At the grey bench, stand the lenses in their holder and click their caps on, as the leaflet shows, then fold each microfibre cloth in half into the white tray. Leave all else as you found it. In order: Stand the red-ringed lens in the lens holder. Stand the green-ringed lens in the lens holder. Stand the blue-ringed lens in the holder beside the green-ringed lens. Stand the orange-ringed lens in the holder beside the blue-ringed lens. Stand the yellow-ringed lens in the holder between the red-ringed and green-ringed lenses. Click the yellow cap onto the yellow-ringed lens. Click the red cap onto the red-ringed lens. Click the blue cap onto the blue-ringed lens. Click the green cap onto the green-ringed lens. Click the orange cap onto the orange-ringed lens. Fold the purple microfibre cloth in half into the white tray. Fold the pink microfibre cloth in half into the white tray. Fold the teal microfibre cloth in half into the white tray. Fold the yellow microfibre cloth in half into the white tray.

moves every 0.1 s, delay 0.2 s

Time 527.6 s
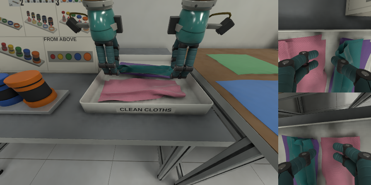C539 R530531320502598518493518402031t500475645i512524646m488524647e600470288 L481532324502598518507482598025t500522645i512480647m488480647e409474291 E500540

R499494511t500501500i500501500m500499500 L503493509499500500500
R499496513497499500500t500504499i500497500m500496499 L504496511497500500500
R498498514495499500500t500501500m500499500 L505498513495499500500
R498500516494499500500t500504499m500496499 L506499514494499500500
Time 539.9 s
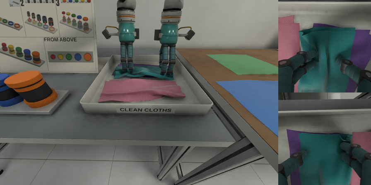C539 R525540340500600491499491400066t500456645i512540647m488540647e580475295 L491542342500599485501515599038t500530645i512475646m488475646e439477297 E500540

Rt500499500
Li500491501m500490501
Rt500501500
Li500491501m500490501
Rt500501500 Li500492500m500491500
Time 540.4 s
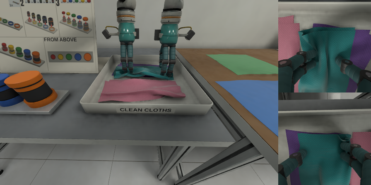C539 R525540340500600491499491400067t500455645i512540647m488540647e580475295 L491542342500599484501516599039t500530645i512474647m488474646e439477297 E500540

Rt500501500 Li500492500m500492500
Rt500502500 Li500492499m500493499
hold
Rt500502500
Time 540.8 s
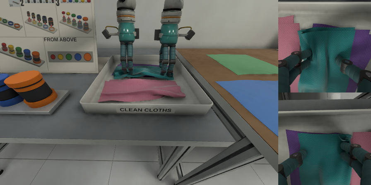C539 R525540340500600491499491400067t500456645i512540647m488540647e580475295 L491542342500599484501516599050t500530645i512463647m488462647e439477297 E500540

Rt500502500 Lm500499500
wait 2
R500497500 L500498499
R500493500 L500494500
R500491501 L500491500
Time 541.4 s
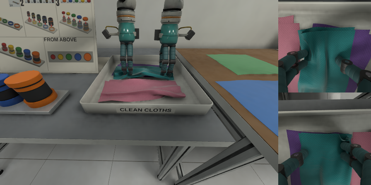C539 R525540340500600491499491400065t500458645i512540647m488540647e580475295 L491542342500599484501516599055t500530645i512458647m488457646e439477297 E500540

R500491500 L500491500
R500492499 L500492499
R500491499 L500491499
R500489498 L500489498
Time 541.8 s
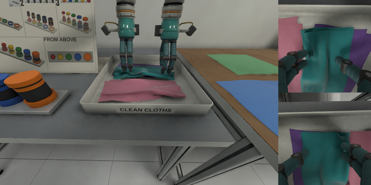C539 R525537340500600491499491400064t500459645i512540647m488540647e580473295 L491538342500599484501516599056t500530646i512458647m488457646e438475298 E500540

R500487496 L500486496
R500484495 L500484495
R500482494 L500483494
R499484494 L499484494
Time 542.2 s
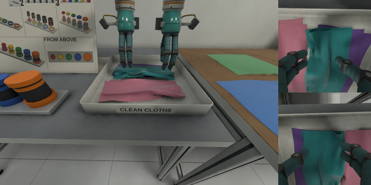C539 R525531339500600491499491400064t500459645i512540647m488540647e582470295 L491533340500599484501516599056t500530646i512458647m488457646e436472298 E500540

R499487495 L499486495
R500492497 L500492497
L500497499
hold
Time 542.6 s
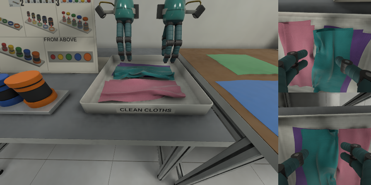C539 R525525337500600491499491400064t500459645i512540647m488540647e584468295 L490526338500599484501516599056t500530646i512458647m488457646e434469298 E500540

hold
R500494500t500492500i500508500m500508500 L500494500t500515500i500498500m500499500
R500488499t500485500i500515500m500515500 L500487499t500523500i500490500m500490500
R500485495t500486500 L498484495t500524500i500487500m500487500
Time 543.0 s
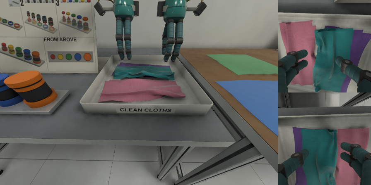C539 R525524336500600490499490400065t500459645i512540647m488540647e584468295 L490525338500599484501516599056t500530646i512458647m488457646e434469298 E500540

R500486490501500500500e508490499 L495486489501500500500
R500486484502500500500 L492486482503500500500
R500487477502500500500 L488487475504500500500
R500486472502500501500 L486487470504500500500
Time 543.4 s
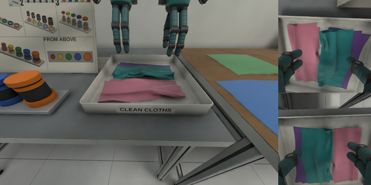C539 R525517332500600492499492400093t500444645i512555647m488555647e587463295 L488518333500599486501514599094t500556646i512445647m488445647e427466298 E500540

R501487469502500501500 L484487467504500500500
R501487468502500500500 L484487466505499500500
R500488469502500500500 L484487467505499500500e472488490
R500489472502499500500 L486489470504500501500e476482490
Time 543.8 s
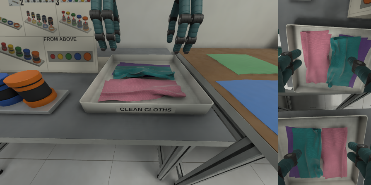C539 R526511321500600496499496400094t500444645i512555647m488555647e593461293 L483512321500600493501507600095t500556646i512445647m488445647e417465295 E500540

R501490476 L489490475502500500500e482485492
R501493481501500500500 L492493481501500500500
R501496486 L494496487501500500500
R500496494 L497497494
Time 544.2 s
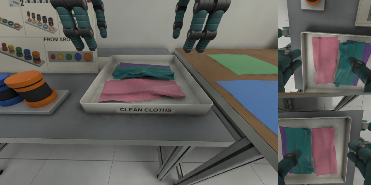C539 R526507309500600500500500400094t500444645i512555647m488555647e598459290 L476508308500600499500501600095t500556646i512445647m488445647e404459291 E500540

hold
L500500500
R500500500
hold
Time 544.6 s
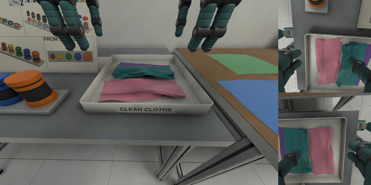C539 R526506307500600500500500400094t500444645i512555647m488555647e598458290 L476507307500600500500500600095t500556646i512445647m488445647e403458290 E500540

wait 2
B500502500
B500504500
B501505500
B501507500
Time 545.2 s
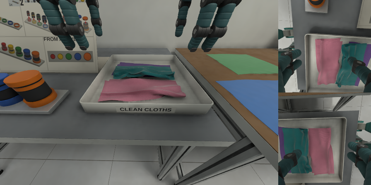C539 R526506307500600500500500400094t500444645i512555647m488555647e597458290 L475507307500600500500500600095t500556646i512445647m488445647e402458290 E500540

B501509500
B501510500
L499500500 B501512500
B501514500
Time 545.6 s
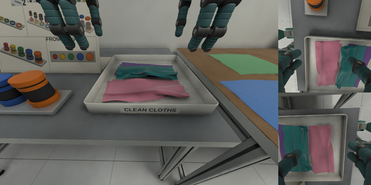C540 R527508304500600500500500400094t500444645i512555647m488555647e599461288 L477509304500600500500500600095t500556646i512445647m488445647e404461287 E500540

B501515500
B501517500
B501519500
B501520500
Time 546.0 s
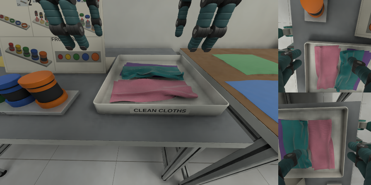C540 R524507305500600500498500400094t500444645i512555647m488555647e595459286 L474508305500600500502500600095t500556646i512445647m488445647e400459290 E500540

B502521500
B502523500
B502525500
B502526500
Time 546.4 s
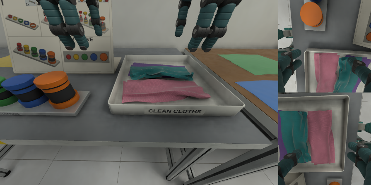C540 R524508307500600500500500400094t500444645i512555647m488555647e595460291 L474509307500600500500500600095t500556646i512445647m488445647e400461290 E500540

B502527500
B502528500
B503530500
B503531500
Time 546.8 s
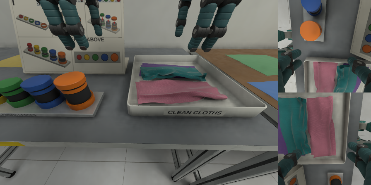C540 R527510308500600500500500400094t500444645i512555647m488555647e597462292 L476511308500600500500500600095t500556646i512445647m488445647e402463291 E500540

B502532500
B502533500
B503534500
B503535500
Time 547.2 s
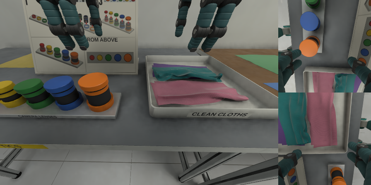C540 R525503308500600500500500400094t500444645i512555647m488555647e597455291 L474504308500600500501500600095t500556646i512445647m488445647e402456291 E500540

B503536500
B503537500
B503537500
B503537500
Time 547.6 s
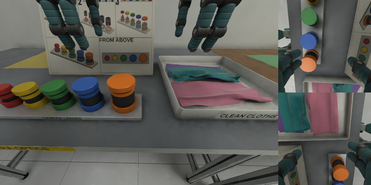C540 R521507306500600500500500400094t500444645i512555647m488555647e590459289 L470508306500600500500500600095t500556646i512445647m488445647e396459289 E500540

B503538500
B503539500
B503540500
B503540500
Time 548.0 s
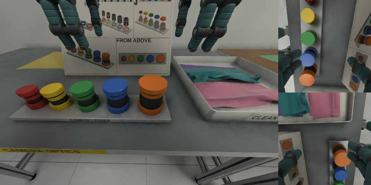C540 R521504305500600500500500400094t500444645i512555647m488555647e590457288 L470505305500600500501500600095t500556646i512445647m488445647e396457288 E500540

B503540500
B503540500
B503540500
B503540500
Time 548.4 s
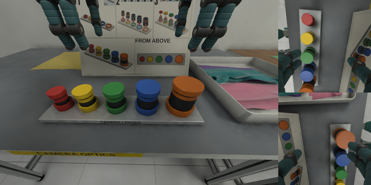C541 R524508305500600500501500400094t500444645i512555647m488555647e596460289 L473509305500600500499500600095t500556646i512445647m488445647e401460287 E500540

B503540500
B503540500
B503540500
B503540500
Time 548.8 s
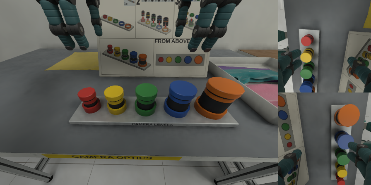C540 R523509307500600500500500400094t500444645i512555647m488555647e595461290 L473510307500600500500500600095t500556646i512445647m488445647e401461290 E500540

B503540500
B503539500
B503538500
B503537501
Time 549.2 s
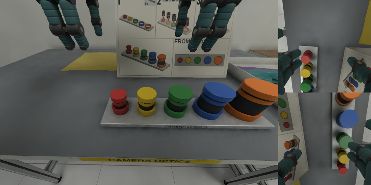C540 R522509306500600500500500400094t500444645i512555647m488555647e592461290 L471510306500600500500500600095t500556646i512445647m488445647e397461289 E500540

B503537501
B503537500
B503536499
B503535500
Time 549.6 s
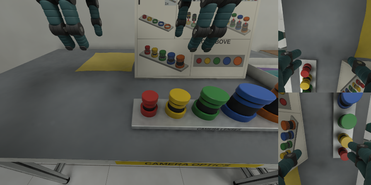C540 R524509305500600500500500400094t500444645i512555647m488555647e596462288 L473510305500600500500500600095t500556646i512445647m488445647e401462288 E500540

B503534500
B503533500
B503532500
B502531500
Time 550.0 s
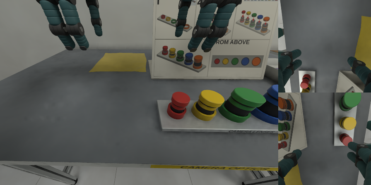C540 R523508307500600500499500400094t500444645i512555647m488555647e595461290 L473509308500600500501500600095t500556646i512445647m488445647e400461291 E500540

B502529500
B502528500
B502527500
B502526500
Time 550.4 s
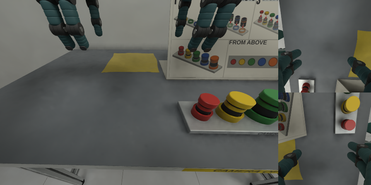C540 R523506305500600500499500400094t500444645i512555647m488555647e594458288 L473507306500600500501500600095t500556646i512445647m488445647e399458289 E500540

B502524500
B502523500
B502521500
B502520500
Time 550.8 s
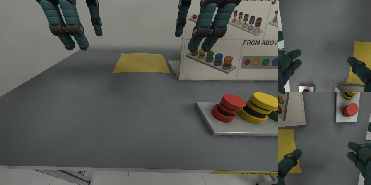C540 R523506307500600500500500400094t500444645i512555647m488555647e593459290 L472508307500600500501500600095t500556646i512445647m488445647e399459290 E500540

B501519500
B501517500
B501515500
B501513500
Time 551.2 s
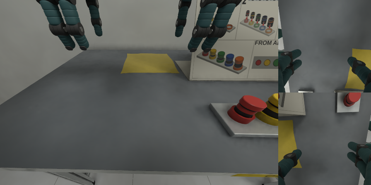C540 R526507305500600500500500400094t500444645i512555647m488555647e598459288 L476508305500600500500500600095t500556646i512445647m488445647e403460288 E500540

B501512500
B501510500
B501508500
B501507500
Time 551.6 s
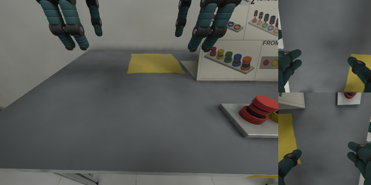C539 R525505307500600500500500400094t500444645i512555647m488555647e597458290 L475506307500600500500500600095t500556646i512445647m488445647e402458290 E500540

B500505500
B500503500
hold
hold
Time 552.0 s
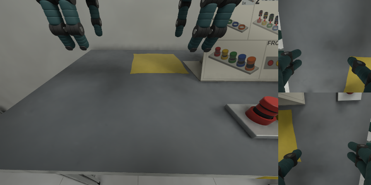C540 R524508304500600500500500400094t500444645i512555647m488555647e596460287 L474509304500600500500500600095t500556646i512445647m488445647e402461287 E500540

R502505505 L504505504
R503511510499501500500 L509510509499501500500
R503516515498502500500 L513515514498501500500
R504520518498502500500 L516518517498502500500
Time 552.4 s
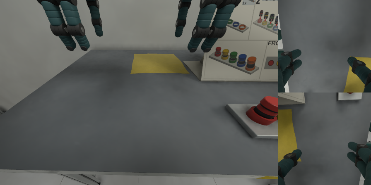C540 R525509305500600500500500400094t500444645i512555647m488555647e597461287 L475510304500600500500500600095t500556646i512445647m488445647e403461287 E500540

R506522520498501500500 L517520518498502500500
R506522521498501500500 L517520518498502500500
R505523521498502500500 L518521518498502500500
R505522521498502500500 L518521518498501500500
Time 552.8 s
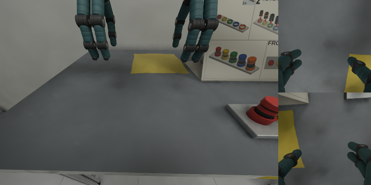C540 R527517312500600497498497400094t500444645i512555647m488555647e596465287 L482517311500600497503503600095t500556646i512445647m488445647e410465291 E500540

R505521519498502500500 L517521518498501500500
R504520516499502500500 L516520518499502500500
R503517512499501500500 L513517514499502500500
R502513508 L509514510
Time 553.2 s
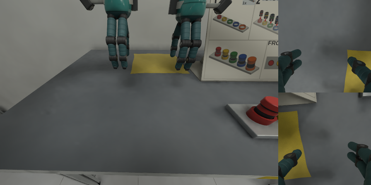C540 R529528322500600492494492400094t500444645i512555647m488555647e593472288 L490528320500600492505508600095t500556646i512445647m488445647e424471294 E500540

R501510506 L505512507500500500500
R501509505 L503511505
R500509504 L503510505
R500509504 L502510504
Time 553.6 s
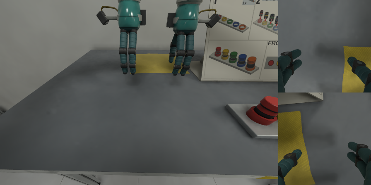C540 R530533325499600491494491401094t500444645i512555647m488555647e592474288 L494533324499600491507509599095t500556646i512445647m488445647e428473294 E500540

R500510503 L501510503
R500510502 L500510503
R500510502 L500510503
R500509503 L500510503
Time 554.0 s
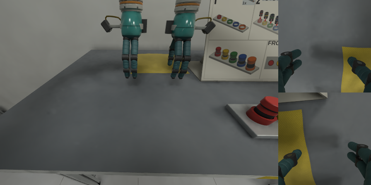C540 R530538327499600491494491401094t500444645i512555647m488555647e591476289 L494538326499600491507509599095t500556646i512445647m488445647e430476294 E500540

R500509503 L500510502
R500508502 L500509502
R500505501
hold
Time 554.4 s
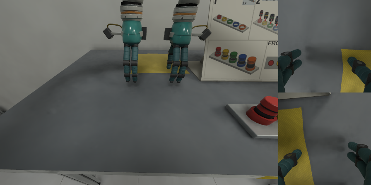C540 R530541328499600491494491401094t500444645i512555647m488555647e590478289 L494542327499600491507509599095t500556646i512445647m488445647e431478294 E500540

L500500500
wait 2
R500501500 L500501500
L500502500
R500502500 L500503500
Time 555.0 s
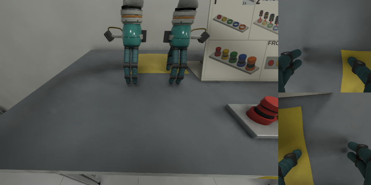C540 R530543328499600491494491401094t500444645i512555647m488555647e590479288 L494544327499600491507509599095t500556646i512445647m488445647e431478294 E500540

R500502500 L500502500
R500502500 L500502500
R500502500 L500502500
hold
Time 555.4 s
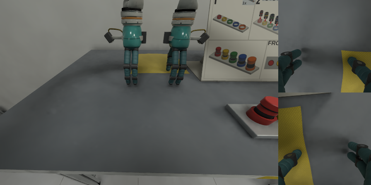C540 R530543328499600491494491401094t500444645i512555647m488555647e590479288 L494545327499600491507509599095t500556646i512445647m488445647e431479294 E500540

hold
L500501500
R500502499
R499502499 L499501499
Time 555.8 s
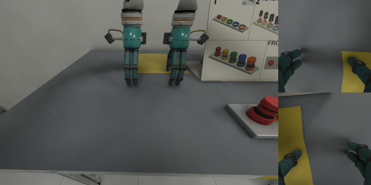C540 R530544328499600492494492401094t500444645i512555647m488555647e590479288 L494545327499600492507509599095t500557646i512445647m488445647e431479294 E500540

hold
R498501499 L499501499t500500499
R498501498 L498501499
R498501498 L498501499t500499500
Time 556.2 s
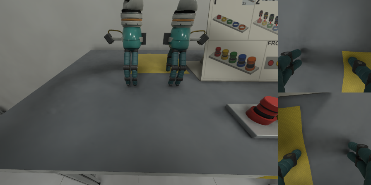C540 R530544328500600492493492401095t500443645i512555647m488555647e590479288 L494545327499600492507508599096t500558645i512445647m488445647e431479294 E500540

R498501498 L498501499
R498501498t500501501 Lt500498501
R498501498t500502501 L498501499
R497501497 L498501498
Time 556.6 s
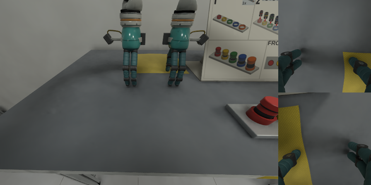C540 R529544328500600492493492401096t500442645i512555647m488555647e590479288 L494545327499600492507508599097t500558645i512445647m488445647e430479294 E500540

R496501496 L497501497t500497500
R494502494t500504501 L495501495
R492502492 L493501493t500496500
R491501490t500506501 L492501492t500496501
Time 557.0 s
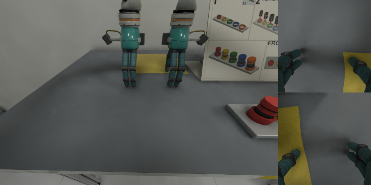C540 R528544327500600493493493401097t500441645i512555647m488555647e590479288 L493545326499600492507508599096t500558645i512445647m488445647e429479294 E500540

R491501490 L492501491
R492502490t500506500e497499501 L492501491
R492502491t500506500 L492501491
R492502491 L492501491
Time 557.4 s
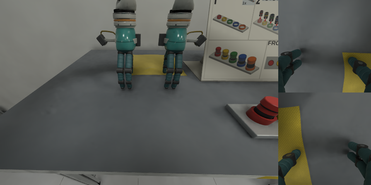C540 R525544323500600493493493401096t500442646i512555647m488555647e589480289 L490545322500600492507508599095t500557645i512445647m488445647e424480293 E500540

R492502490 L492501491
R491502490 L492501491
R491502490 L492501491
R491502490 L492502491
